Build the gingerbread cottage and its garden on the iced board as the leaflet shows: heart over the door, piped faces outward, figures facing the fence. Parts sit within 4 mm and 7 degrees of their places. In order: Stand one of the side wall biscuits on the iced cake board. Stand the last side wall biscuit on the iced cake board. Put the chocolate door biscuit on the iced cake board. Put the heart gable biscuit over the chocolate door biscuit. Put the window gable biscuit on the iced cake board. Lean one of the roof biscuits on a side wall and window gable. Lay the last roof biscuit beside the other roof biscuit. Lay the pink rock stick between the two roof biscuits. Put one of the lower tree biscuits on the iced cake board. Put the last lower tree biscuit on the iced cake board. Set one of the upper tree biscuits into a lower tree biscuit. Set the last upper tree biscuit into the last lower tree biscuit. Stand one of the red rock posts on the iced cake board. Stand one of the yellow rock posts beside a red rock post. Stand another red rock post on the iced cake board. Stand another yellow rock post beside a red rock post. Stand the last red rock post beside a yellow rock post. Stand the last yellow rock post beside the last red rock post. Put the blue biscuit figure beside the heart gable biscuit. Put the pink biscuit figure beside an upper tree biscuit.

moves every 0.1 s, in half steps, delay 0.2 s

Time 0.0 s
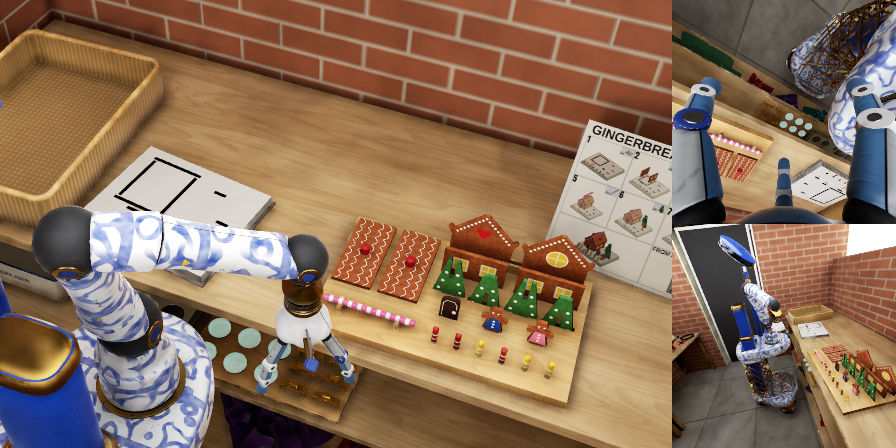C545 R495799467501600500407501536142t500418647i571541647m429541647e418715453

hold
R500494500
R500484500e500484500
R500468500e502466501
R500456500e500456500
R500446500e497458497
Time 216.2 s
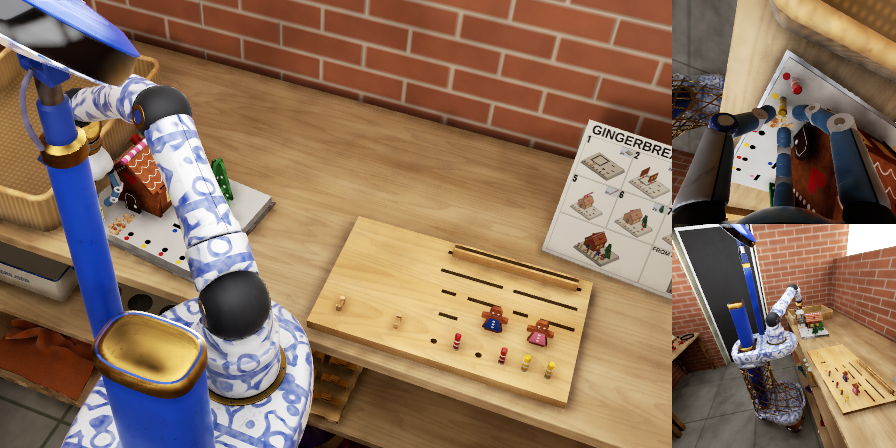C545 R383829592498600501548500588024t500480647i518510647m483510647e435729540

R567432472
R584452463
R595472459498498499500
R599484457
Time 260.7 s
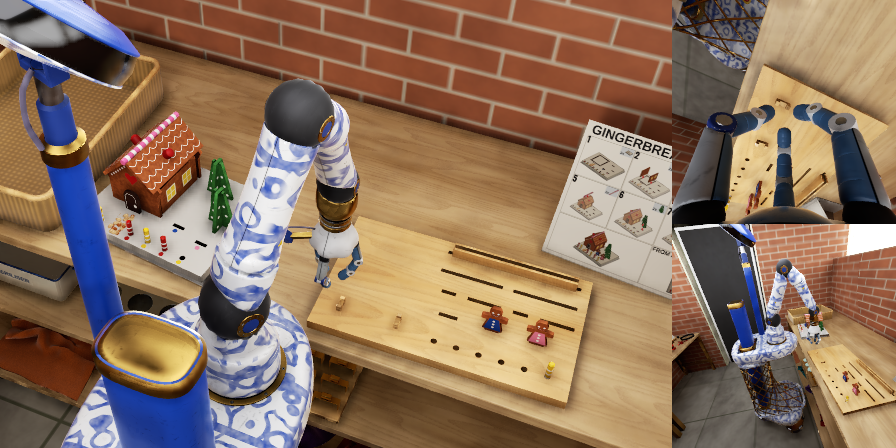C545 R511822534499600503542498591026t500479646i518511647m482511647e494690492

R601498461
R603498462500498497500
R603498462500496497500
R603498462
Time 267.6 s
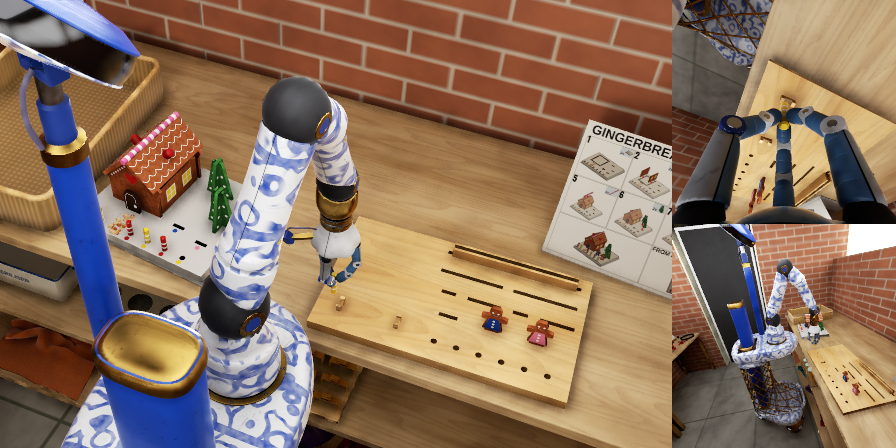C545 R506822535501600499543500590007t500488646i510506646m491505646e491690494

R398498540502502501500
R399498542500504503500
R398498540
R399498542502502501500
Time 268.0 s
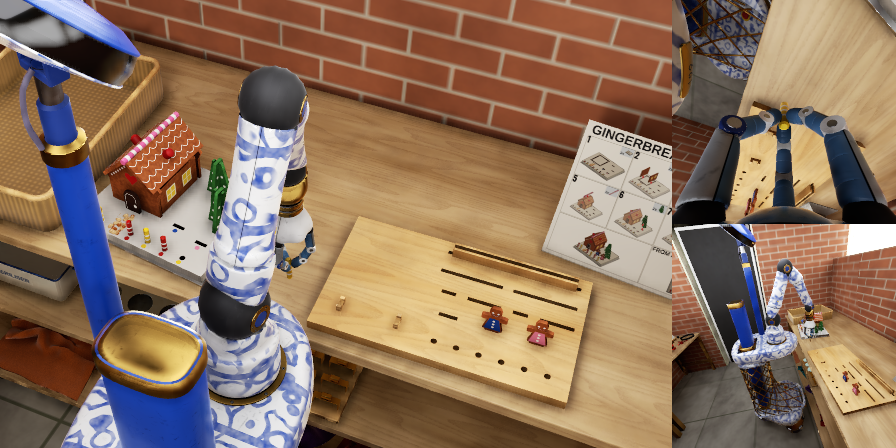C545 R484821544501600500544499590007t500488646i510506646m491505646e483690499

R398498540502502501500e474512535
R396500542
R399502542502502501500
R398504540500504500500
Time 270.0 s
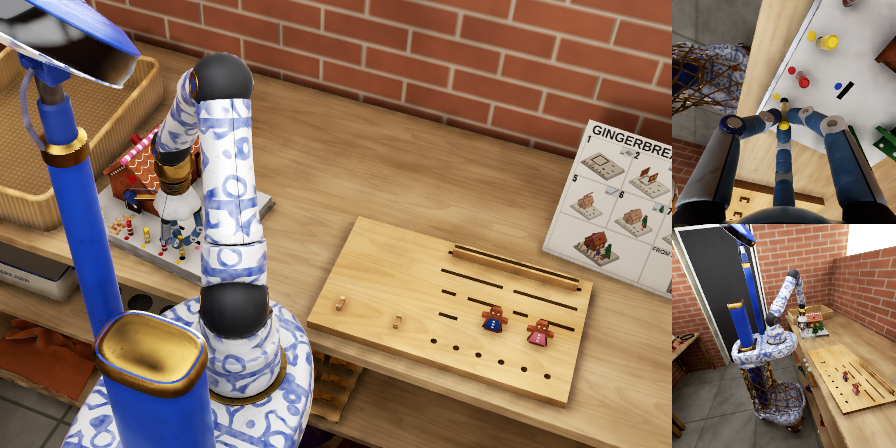C545 R430832566497600499549502587007t500488646i510506646m491505646e462704527

R501510498
R498510499
R500506500
Ri487494493m511492494
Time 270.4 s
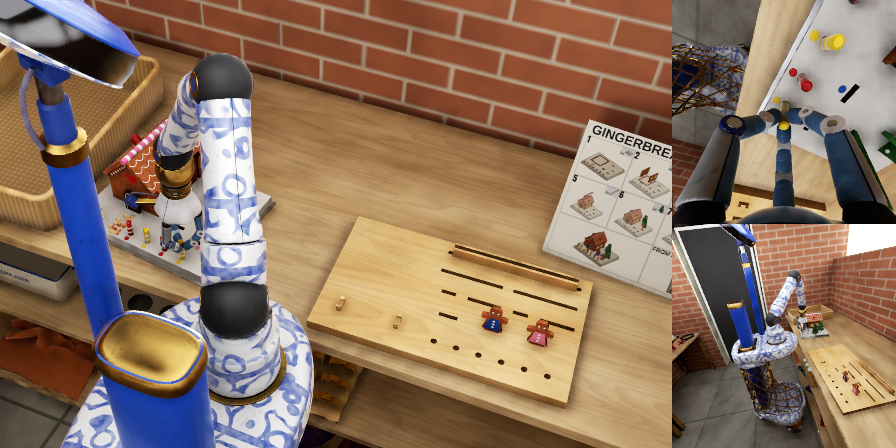C545 R430835565497600499549503587007t500488646i510506646m491505646e461706529

hold
R500500500
hold
R500506500i489493493m513494492
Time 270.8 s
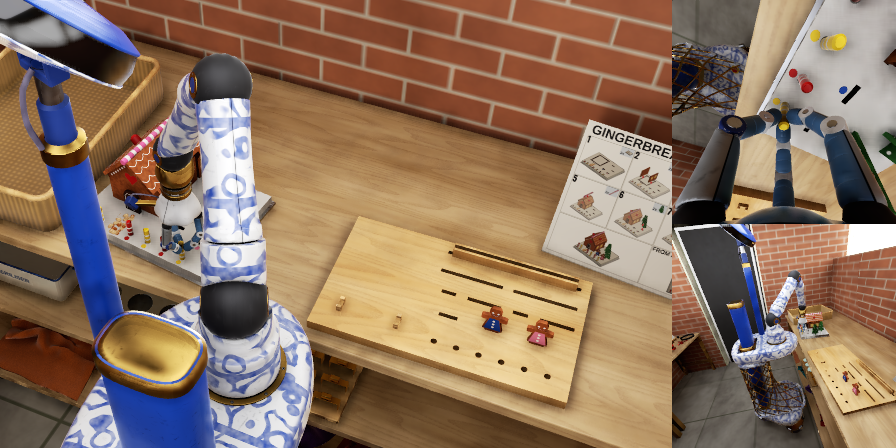C545 R430835565497600499549503587007t500488646i510506646m490505646e461706529

R500510500
R500512500
R500512500t500507496i492494495m510496494
Rt500503499i497498499m504498499
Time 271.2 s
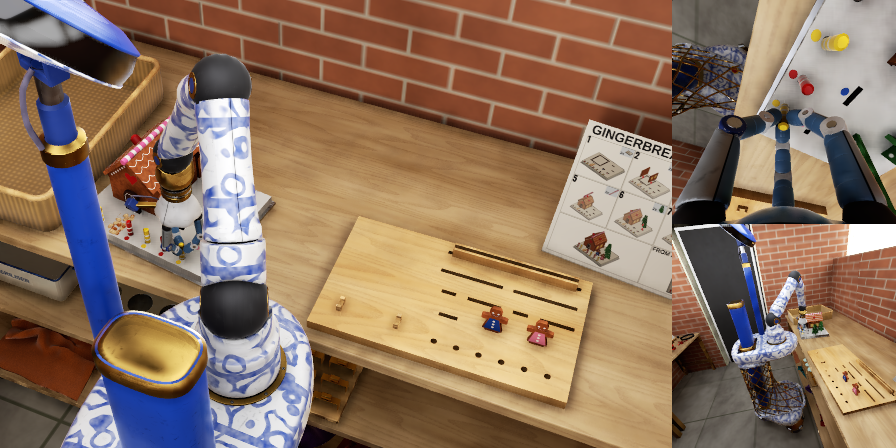C545 R430837565497600499549503587007t500488646i509507645m489504646e461707530

Rt500499500i501500500m499500500
Rt500498500i501501500m499501500
Rt500498500i502501500m499501500
Rt500498500i502501500m498501500
Rt500495500i505502500m495503500
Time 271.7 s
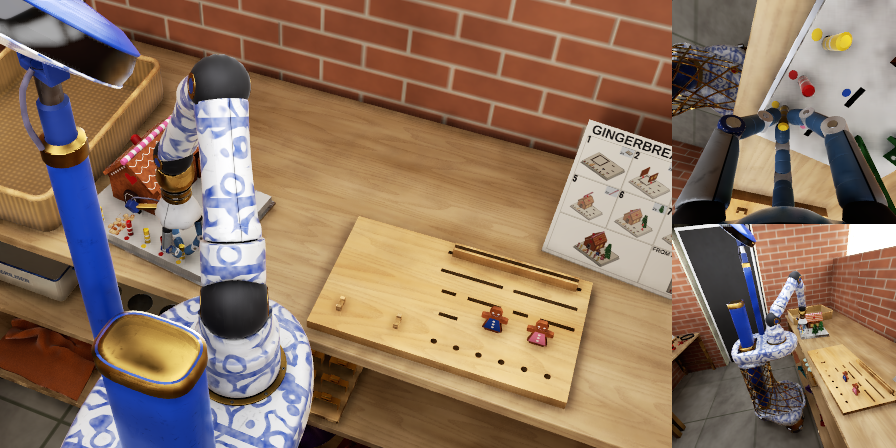C545 R430838565497600499549503587010t500487646i510507646m488505647e460708531

Rm496504500
Ri504501501
hold
hold
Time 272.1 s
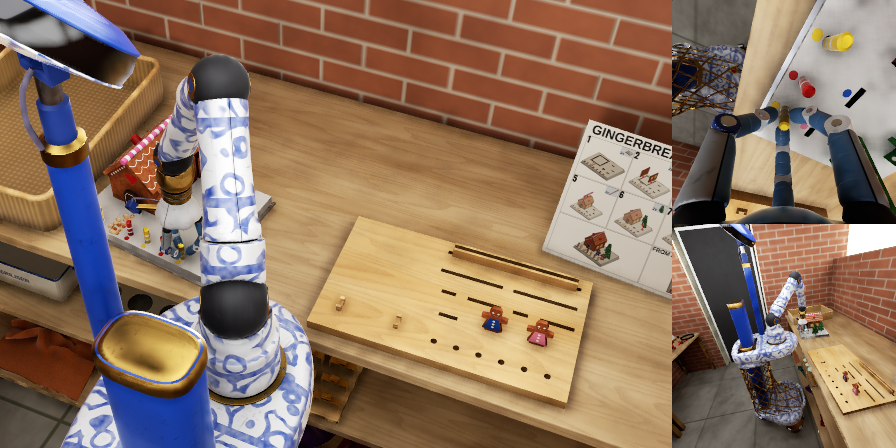C545 R430838565497600499549503587018t500482646i514509646m484507647e460708531

R500492500i501500500
R500482500
R501472498
R504464498t500497500i503502500m498502500
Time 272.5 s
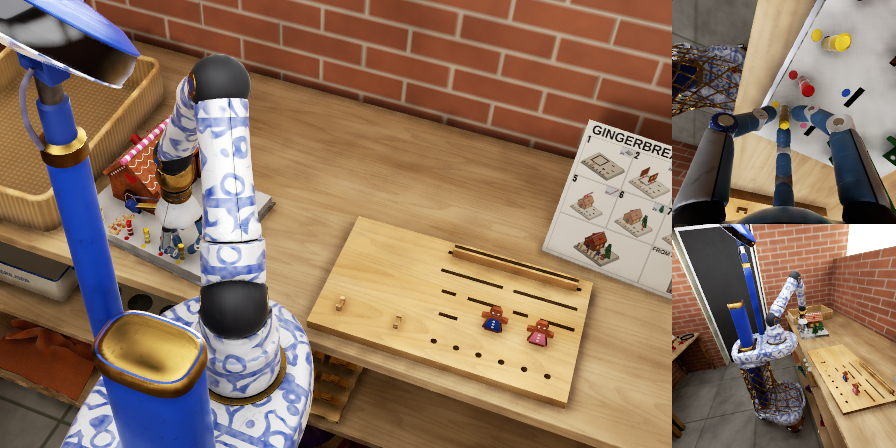C545 R430837565497600499549503587022t500481646i516509647m483509647e460707531

R517460495t500496500i504502500m497502500
R535456492m497502500
R562460484500498500500e546468460
R583468477502498501500e555470454
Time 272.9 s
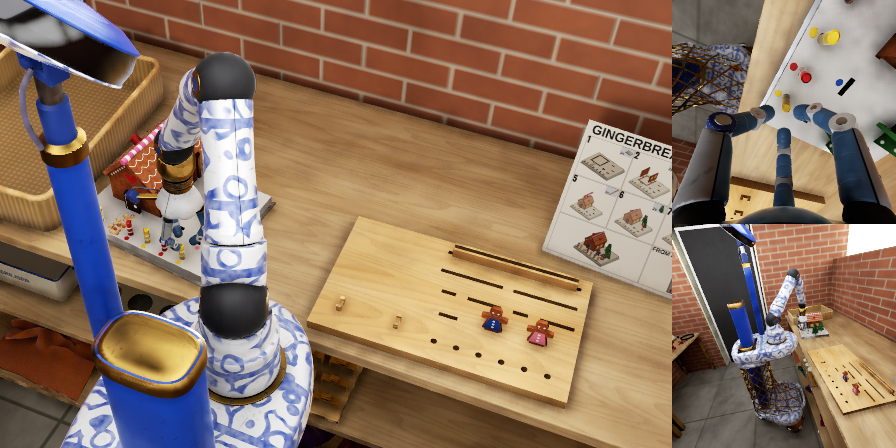C545 R432829565497600499549502587027t500478646i519511646m482510647e463703526

R597476476
R601482474500498503500
R602486472500496503500
R604490471500496503500
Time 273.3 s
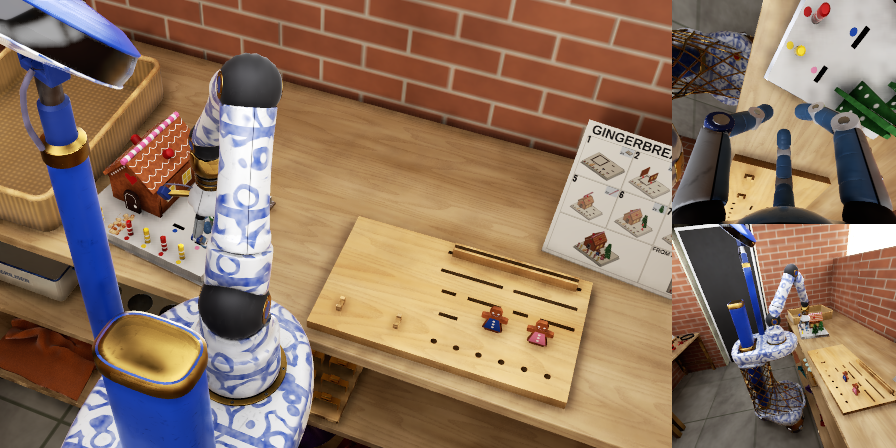C545 R450822560496600500548502588030t500477646i520511646m480511647e473696516

R601492471502496504500
R601492474
R601494474502498501500
R602494472502496501500
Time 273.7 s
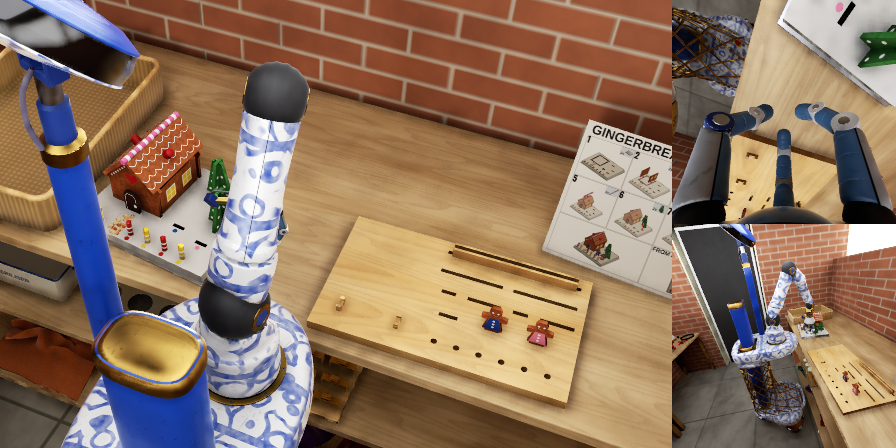C545 R473820553493600502545502589030t500477646i520511646m480511647e484692506

R602494472502496504500
R604492474502496504500
R601492474e544506468
R601494474502498501500e545508470
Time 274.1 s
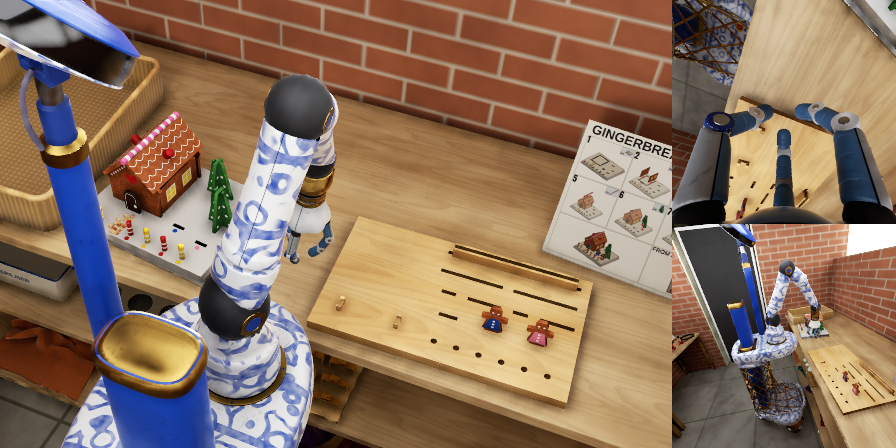C545 R495819547490599504543501590030t500477646i520511646m480511647e492692498

R602494472503496503500
R604494474503496503500
R603494475502496501500
R601494474500496503500
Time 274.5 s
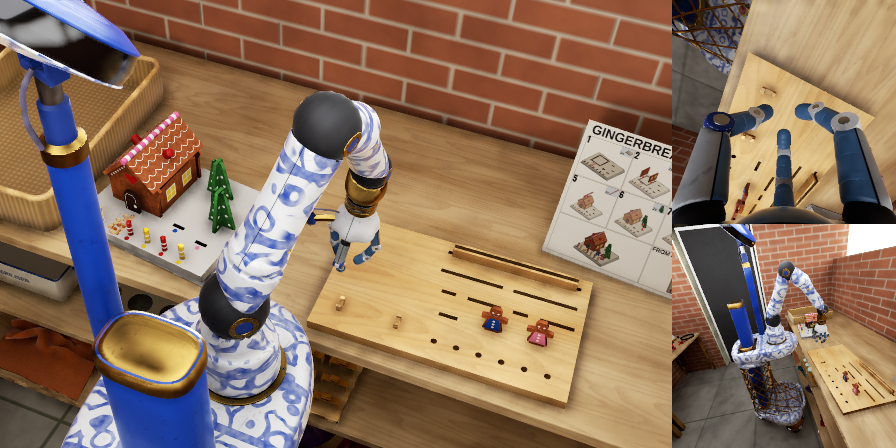C545 R518817541487599505541500591030t500477646i520511646m480511647e502693491

R602494472503498503500
R604494474503498503500
R604492474502498501500
R604494474502496501500
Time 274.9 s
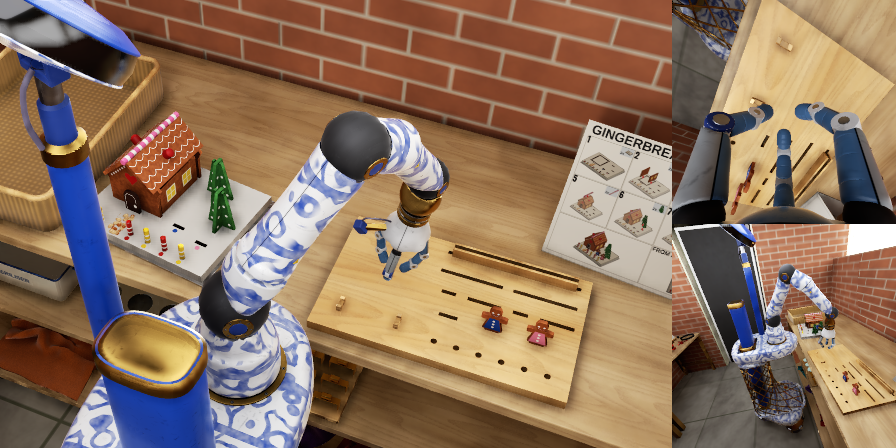C545 R540816535485599507538500592030t500477646i520511646m480511647e512697485

R603496475503496503500
R604498474
R602502472502498501500e554550484
R598508474502498501500
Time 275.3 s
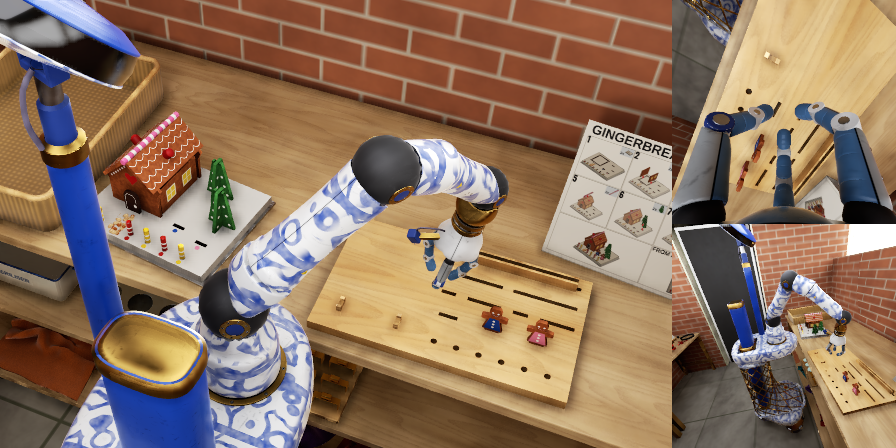C545 R563815529482598508536499593030t500477646i520511646m480511647e523705482

R591516476502498501500
R578524481
R551532488
R527534496
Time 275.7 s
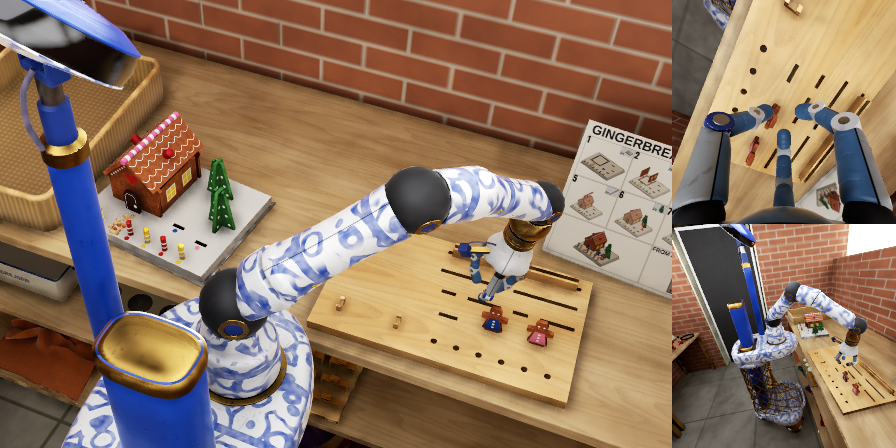C545 R584817523479598508534499594030t500477646i520511646m480511647e534717479

R510522500
hold
hold
hold
